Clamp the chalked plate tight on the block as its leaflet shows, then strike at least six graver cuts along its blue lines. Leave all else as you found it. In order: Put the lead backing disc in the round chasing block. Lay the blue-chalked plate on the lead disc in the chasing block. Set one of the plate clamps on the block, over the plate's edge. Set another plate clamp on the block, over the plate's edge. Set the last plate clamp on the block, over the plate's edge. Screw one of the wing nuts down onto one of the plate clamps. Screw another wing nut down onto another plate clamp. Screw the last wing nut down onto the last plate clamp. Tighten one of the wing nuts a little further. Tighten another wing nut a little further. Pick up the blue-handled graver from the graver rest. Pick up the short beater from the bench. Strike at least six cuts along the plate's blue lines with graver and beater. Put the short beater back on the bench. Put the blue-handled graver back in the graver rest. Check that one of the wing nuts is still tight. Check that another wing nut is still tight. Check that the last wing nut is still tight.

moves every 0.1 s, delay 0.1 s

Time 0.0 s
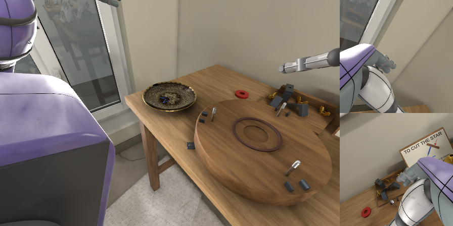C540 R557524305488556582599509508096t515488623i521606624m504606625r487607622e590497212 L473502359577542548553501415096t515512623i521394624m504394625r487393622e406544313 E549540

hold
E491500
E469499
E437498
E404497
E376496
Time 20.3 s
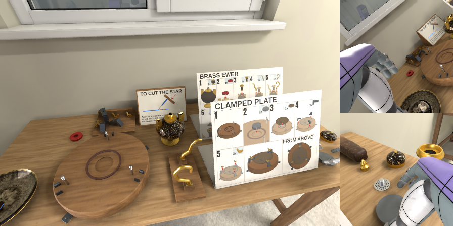C538 R656626342468583546582500558053t515501625i515593625m506544574r490540566e603584249 L370557258509594533475535409078t515500624i521407625m504406625r488406622e392575188 E485538

R499510501
R500505500
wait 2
Rt498500499
Rt498501499i500496500
Rt499504500i500494500
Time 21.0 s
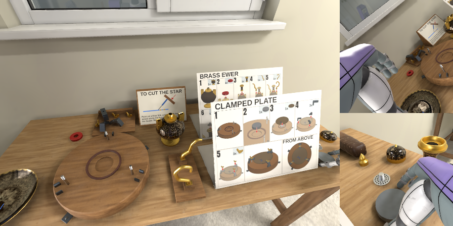C538 R656630342468583546582500558053t516500624i515593625m506544574r490540566e602584251 L370557258509594533475535409078t515500624i521407625m504406625r488406622e392575188 E485538

Rt499506500i500494500
Rt499507500i500494500
Ri500494500
Rt499506500i500494500 L500500500
Rt499506500i500495500
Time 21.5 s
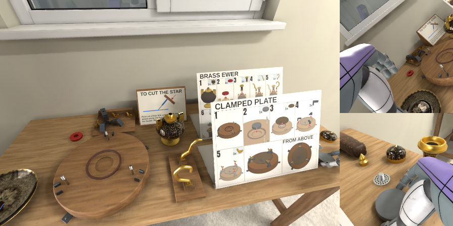C538 R656630342468583546582500558042t516506624i515583625m506544574r490540566e602584251 L370557258509594533475535409078t515500624i521407625m504406625r488406622e392575188 E485538

Ri499500500
Rt499505500
hold
Rt499504500
Rt500507500i501492500
Rt501522497i503476497m500500497r500500497
Rt502537491i504463490
R499499500t503541488i505460487m500500497r500500497
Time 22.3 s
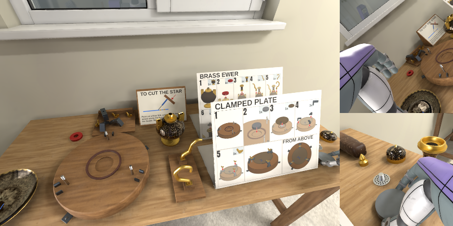C538 R656630342468583546582500558034t516513624i515581625m506544573r490541564e602584251 L370557258509594533475535409078t515500624i521407625m504406625r488406622e392575188 E485538

R499492500t503542487i505459487m500500497r500500497
R500481501t503542487m500500497
R499467501500500500500m500500497r500500497
R497456500t508541487i500458486m500500497r500501497
R491451500500498500500
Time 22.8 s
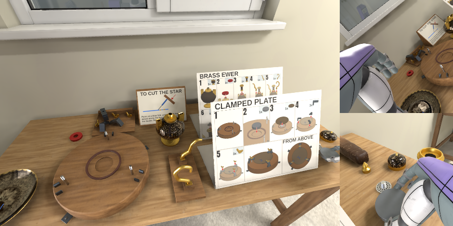C538 R656620342468583545582500558033t511515624i521580626m506544568r490541560e604583249 L370557258509594533475535409078t515500624i521407625m504406625r488406622e392575188 E485538

R485448501500496500500t511541487m500500497r500501497
R478450500500494500500t514541487i489458484m500500497
R472453500501493501500t517540487i487457484r500501498
R466458500501493501500t519541486i491457483m500501498r500501499
R462461500500494500500i497457485
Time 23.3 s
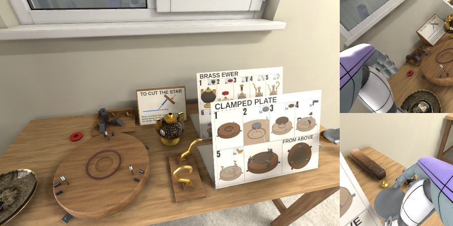C538 R644595342464583543576500565033t516515625i521581626m506544564r490542556e608580244 L370557258509594533475534409078t515500624i521407625m504406625r488406622e392575188 E485538

R458467499500494500500t507542486i503459487
R455469499500493501500t498541487i507461488
R453473499500493501500t495541487i503459486
R452475499500493501500t498541487i498457485
R451479498500493501500
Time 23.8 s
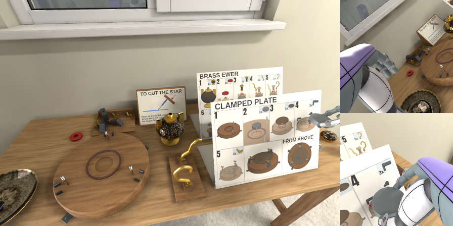C538 R620578342460583538568500573033t522515624i516581625m506545563r490543556e608579243 L370557258509594533475534409078t515500624i521407625m504406625r488406622e392575188 E485538

R450480499500493501500t501541487i507460488
R448482499500493500500
R448484498500493500500t498541487i507459487
R448486498500493501500
R448487498501494501500
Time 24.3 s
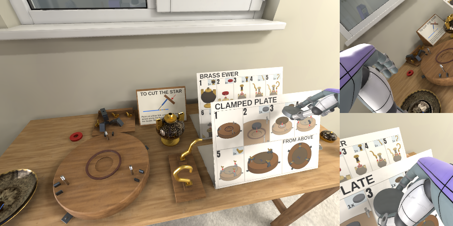C538 R592569341456583533559500581033t523515624i514580625m506545563r490543556e609577246 L370557258509594533475534409078t515500624i521407625m504406625r488406622e392575188 E485538

R447488498500494501500
R447489498500493501500t498541487
R447490498500493500500e506482520
R446491498500493500500e507477522
R446492498500493501500t498541487e505474525
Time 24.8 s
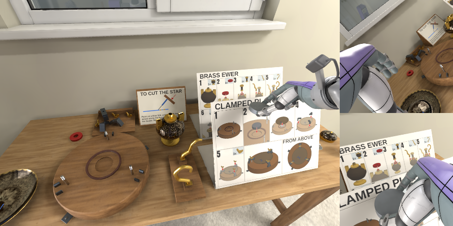C538 R563564339452583527549500587033t520515625i513580625m506545563r490543556e611571255 L370557258509594533475534409078t515500624i521407625m504406625r488406622e392575188 E485538

R447494497500494501500e501475529
R447495497500496501500e494480535
R447496498e480495543
R446497498
R445498497
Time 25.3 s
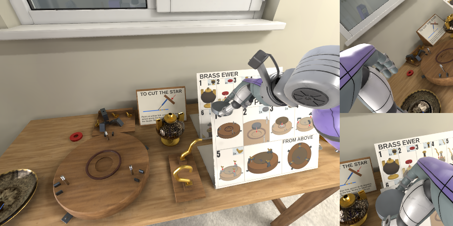C538 R534562338450583523543501590033t516515625i513581625m506545563r490543556e608561273 L370557258509594533475534409078t515500624i521407625m504406625r488406622e392575188 E485538

R444498496501499501500
R446499496
R446501496e453501533
R445503496500499500500e454496529
R447505497e452501522
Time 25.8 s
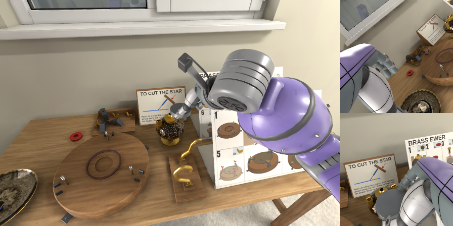C538 R504563336449583524542500591033t516515625i513581625m506545563r490543556e582567295 L370557258509594533475534409078t515500624i521407625m504406625r488406622e392575188 E485538

R448507496e450505516
R448509495e451505511
R448511495e453504507
R450514496e456504503
R449518495e457505500
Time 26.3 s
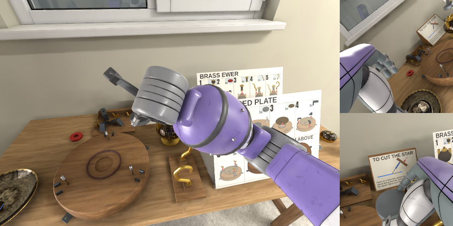C538 R475568334449583523542500591033t516515625i513581625m506545563r490543556e555569304 L370557258509594533475534409078t515500624i521407625m504406625r488406622e392575188 E485538

R451520495e462503498
R453524495e467497499
R458530496e472500497
R461536496e474507492
R469541496e480513488
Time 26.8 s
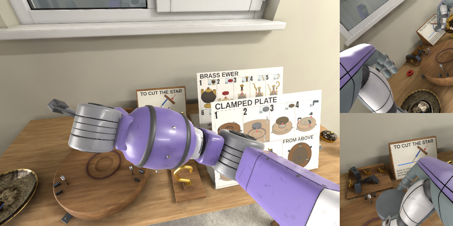C538 R450582331450583523542500591033t515515625i513581625m506545563r490543556e535569303 L370557258509594533475534409078t515500624i521407625m504406625r488406622e392575188 E485538

R477544497e487515486
R485546498t502541487e493517487
R492545499e498516488
R498538499e502514490
R500527499e502510493
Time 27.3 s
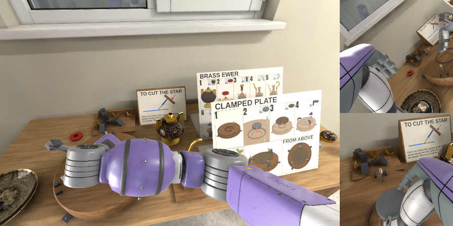C538 R440606330449583523542500591033t514515624i513581625m506545563r490543556e528577296 L370557258509594533475534409078t515500624i521407625m504406625r488406622e392575188 E485538

R501515499
R501504500
hold
hold
R501505500502500502500
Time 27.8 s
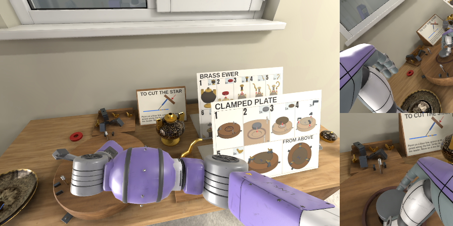C538 R440612330449583523542500591033t513515624i514581625m506545563r490543556e529580294 L370557258509594533475535409078t515500624i521407625m504406625r488406622e392575188 E485538

R502510499504500504500
R502512499503500503500
R501509499
hold
R500501499
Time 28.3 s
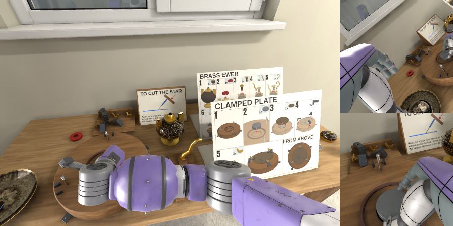C538 R440617330446580526542498591033t513515624i514581625m506545563r490543556e531583292 L370557258509594533475535409078t515500624i521407625m504406625r488406622e392575188 E485538

R500501500
hold
R500499500
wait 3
R500500500t504536490i506464490
Rt501516498i502484498
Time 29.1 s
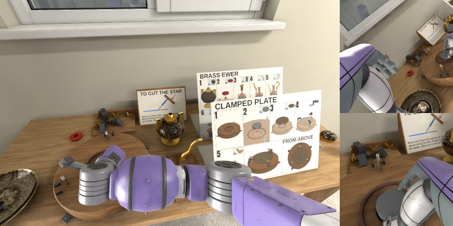C538 R440617330446580526542499591033t514515624i514581625m506545563r490543556e531583292 L370557258509594533475535409078t515500624i521407625m504406625r488406622e392575188 E485538

Rt500499500i499500500
Rt500499500i498501500
Rt500498500i499501500
Rt500498500i500502500
Rt500496500i500504500m500500501
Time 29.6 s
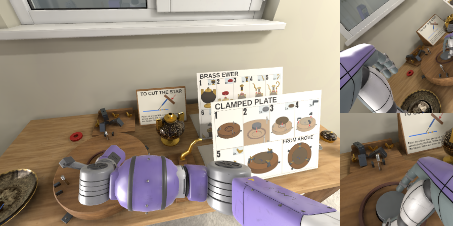C538 R440617330446580526542498591037t514512624i513583625m506545563r490543556e531583292 L370557258509594533475535409078t515500624i521407625m504406625r488406622e392575188 E485538

Rt501489499i501509500m500499505r500498505
Rt501486499i501509500m500498507r500499505
Rt501492500i501505500m500499507r500499505
Rt500499500i501500500m500500506r500499505
R500495500t500503501i500498500r500499505 L504499502501502500500
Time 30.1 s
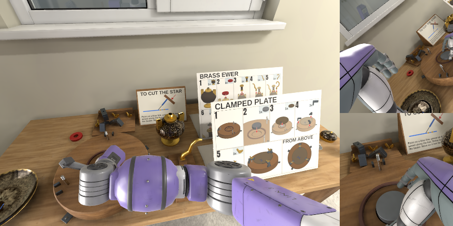C538 R440617330446580526542498591054t515500624i515593625m506543571r490541562e531583292 L370557258509594533475535409078t515500624i521407625m504406625r488406622e392575188 E485538

R500489500t500503500i500498500 L509499504502505501500
R501486498501499499500m500500501 L514498506504509501500
R502486496503498498500 L519498509506512501500
R504487493504496496500 L522498511507513501500
R506488490505494494500 L525498512507515502500
